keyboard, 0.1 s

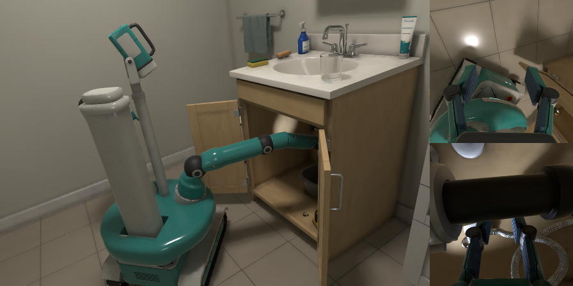R 575 645 1414, 67 -13 73, -8 -99 -10, 27. L -571 631 1637, 29 95 14, 90 -32 30, 65. Camera 1185, -6 43 90, 99 14 0

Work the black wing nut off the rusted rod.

R> a1 f1 q1 x9
